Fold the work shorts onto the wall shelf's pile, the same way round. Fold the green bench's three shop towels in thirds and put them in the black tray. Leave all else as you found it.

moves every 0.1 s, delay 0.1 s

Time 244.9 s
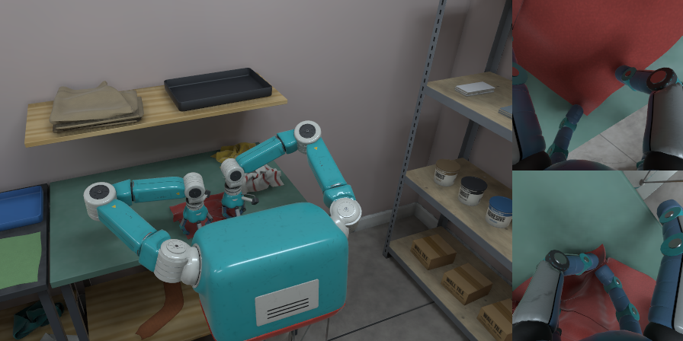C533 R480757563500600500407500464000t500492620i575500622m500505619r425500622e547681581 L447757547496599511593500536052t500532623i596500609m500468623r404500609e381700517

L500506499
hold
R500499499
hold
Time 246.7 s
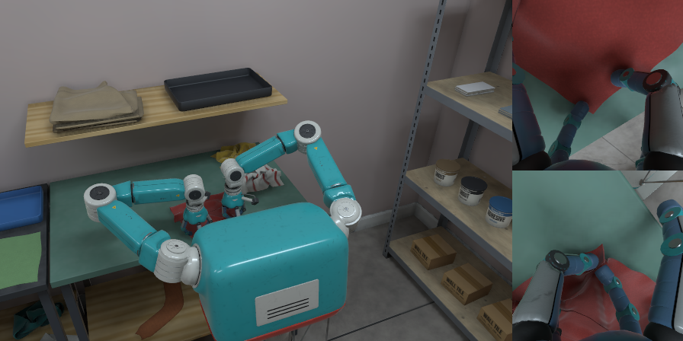C533 R480757563500600500407500464000t500492620i575500622m500505619r425500622e547681581 L447759547496599512593499536040t500530623i595500610m500477622r406500611e381701517

Lt500491496m500536487r505500504
Lt500483495i495500504m500529487r506500504
Lt500497502i505500496m500483508r496500497
Lt500496503m500466511
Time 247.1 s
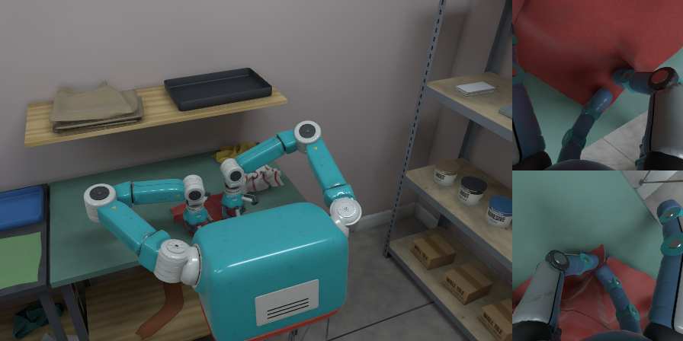C533 R480757563500600500407500464000t500492620i575500622m500505619r425500622e547681581 L447759547497599511593499536004t500527620i590500613m500509612r411500614e381702517

Lt500498504m500466511r493500494
L500500499500500500500t500498503m500478504
Lt500498501m500487501r497500497
Lm500490501r498500498
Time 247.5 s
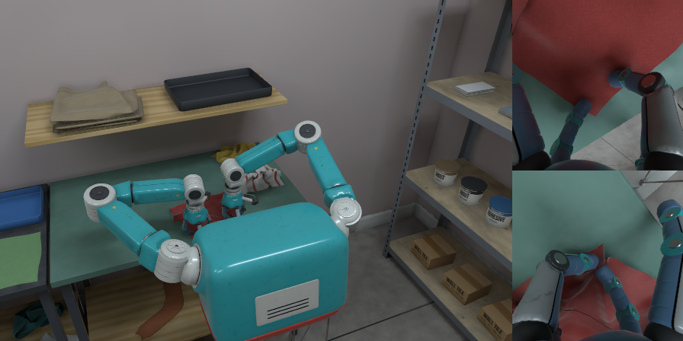C533 R480757563500600500407500464000t500492620i575500622m500505619r425500622e547681581 L447759547497599512593498536032t500523624i596500609m500478622r407500611e380701517

Lt500502500m500492501
Lm500493502
Lt500504501m500493502r498500498
Lt500505501
Lt500505501m500492502r498500498
Lt500503501m500497502r496500497
L500502499t500497499i499500501m500502500
L500504499t500492498i496500503m500509498r498500499
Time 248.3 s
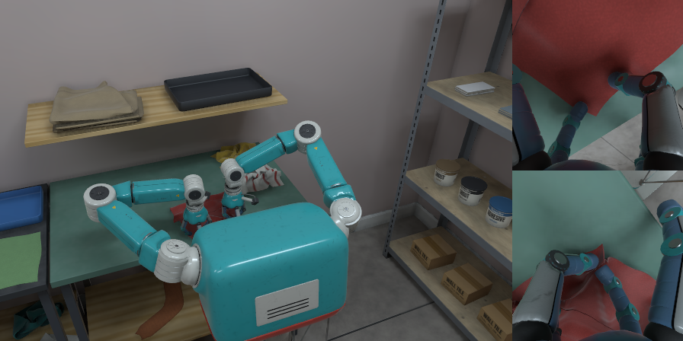C533 R480757563500600500407500464000t500492620i575500622m500505619r425500622e547681581 L447759547497599512593499536035t500523623i596500609m500475622r408500612e381701517

Lt500487494i495500504m500516493r502500501
Lt500486493i495500504m500519491r505500504
L500502500t500489495i495500504m500516492r505500504
Lt500493498i495500504m500510496r505500504
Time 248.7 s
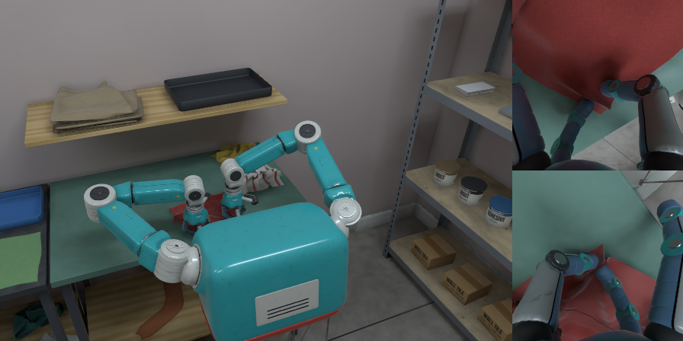C533 R480757563500600500407500464000t500492620i575500622m500505619r425500622e547681581 L447760546497599511593499536010t500511617i592500612m500489617r408500612e381702517

Lt500497501i494500504m500503501r506500504
Li494500504r506500504
Lt500498501i494500504m500502501r505500503
Lt500497500m500501501r504500502
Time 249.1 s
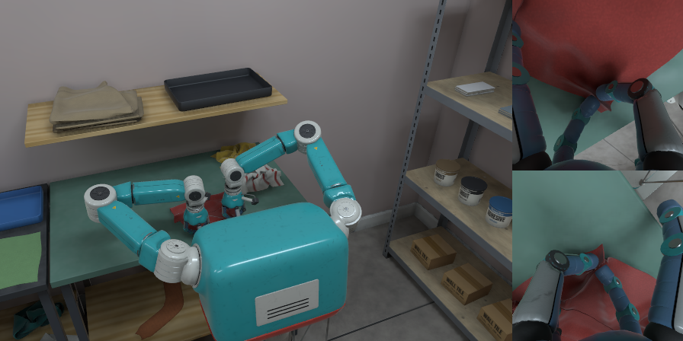C533 R480757563500600500407500464000t500492620i575500622m500505619r425500622e547681581 L447760547497599512593499536000t500508618i586500616m500494616r415500617e381702517

L500500499t500499501i501500500m500499503r499500499
Lt500504502i509500494m500494504r491500494
Lt500509504i512500491m500491505r489500492
Lt500510505i510500492m500490505r490500492
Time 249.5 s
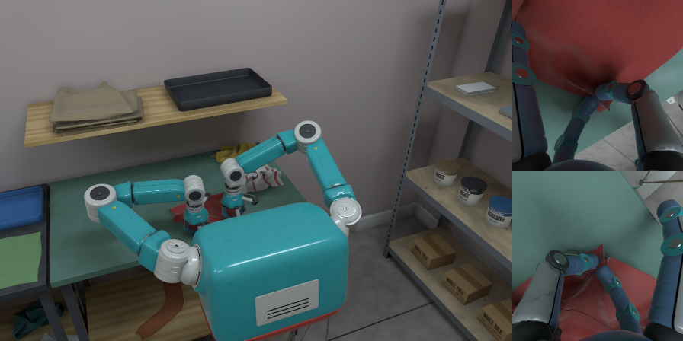C533 R480757563500600500407500464000t500492620i575500622m500505619r425500622e547681581 L447760547497599512593499536002t500507619i586500617m500492619r415500617e381702517

Lt500511505m500489505r493500494
Lt500506504i504500496m500492504
Lt500500501i502500498m500500501r498500499
Lt500495499i499500500m500506498r503500503
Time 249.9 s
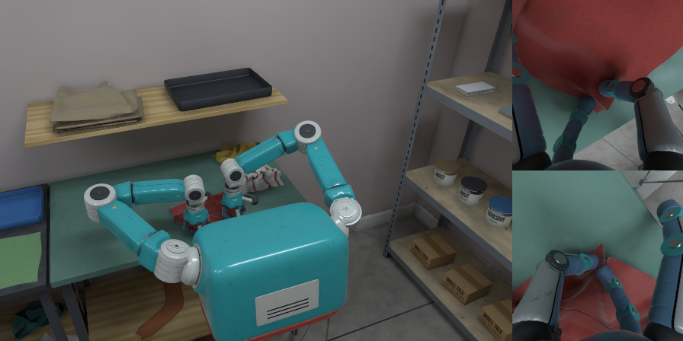C533 R480757563500600500407500464000t500492620i575500622m500505619r425500622e547681581 L447759547497599512593499536011t500512621i594500611m500488621r405500609e381702517

Lt500491496i497500502m500513494r505500504
Lt500490495i496500503m500515492r505500504
Lt500491495i496500503m500514491r505500504
Li498500502m500514491r505500504
